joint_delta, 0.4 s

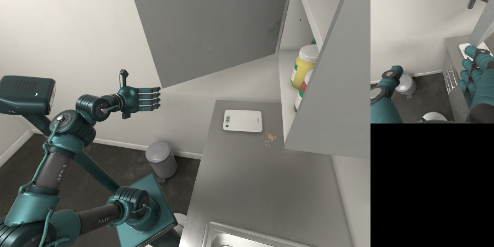R joints -48 -35 119 13 36 88, 289 203 421, 70 50 -51, 59 -81 0, 100, tips 0 -60 144, 35 58 147, 12 57 147, -12 58 147, -35 58 147. Camera 212 -442 875, 22 65 -73, 86 -48 -17

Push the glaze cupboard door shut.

R436632361585515488501t500499500i500500500m500500500r500500500l500500500
